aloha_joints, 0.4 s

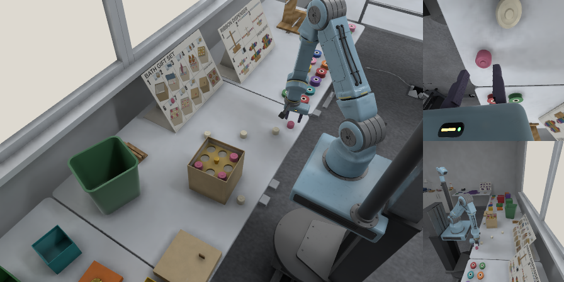R joints 31 42 0 138 -49 1 98, 353 -174 58, 0 0 -100, 98 18 0, 45. Torso joints 584. Base. Camera 101 884 1093, 34 -55 -76, -85 -53 1
[0.542, 0.724, 0.008, 2.406, -0.860, 0.009, 1.710, 0.63, 0.584, 0.000, 0.000, 0.000]

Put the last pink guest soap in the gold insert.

[0.444, 0.812, -0.110, 2.397, -0.801, -0.122, 1.729, 0.63, 0.584, 0.000, 0.000, 0.000]
